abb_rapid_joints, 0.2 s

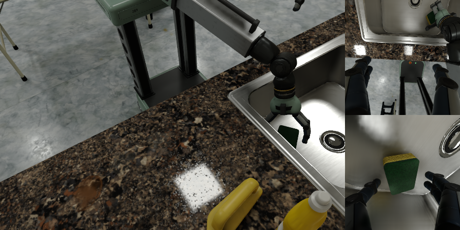R joints -18 74 270 -18 -52 -10, 787 8 779, 44 -11 -89, 74 60 29, 94, tips 0 -56 146, 12 56 147, -12 55 147. L joints 4 106 149 0 -106 86, 596 211 1105, 0 0 -100, 0 -100 0, 126, tips 0 75 145, 12 -74 147, -12 -74 147. Torso joints 683. Camera 1070 -484 1549, -58 22 -78, 48 87 -11
T_ROB_R: MoveAbsJ [-18.0,73.6,270.4,-17.6,-51.7,-9.5], vmax, fine, tool0;
T_ROB_R: g_MoveTo 94.4;
T_ROB_R: Set_thumb [0.0,-56.2,145.9];
T_ROB_R: Set_index [11.5,55.6,146.9];
T_ROB_R: Set_middle [-11.5,55.0,146.9];
T_ROB_L: MoveAbsJ [4.2,106.1,148.9,0.0,-106.1,85.8], vmax, fine, tool0;
T_ROB_L: g_MoveTo 126.1;
T_ROB_L: Set_thumb [0.0,75.1,145.4];
T_ROB_L: Set_index [11.5,-74.1,146.5];
T_ROB_L: Set_middle [-11.5,-74.1,146.5];
Set_torso [683.0];

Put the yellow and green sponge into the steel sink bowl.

T_ROB_R: g_MoveTo 94.9;
T_ROB_R: Set_thumb [0.0,-56.5,145.9];
T_ROB_R: Set_index [11.5,55.8,147.2];
T_ROB_R: Set_middle [-11.5,55.4,146.8];
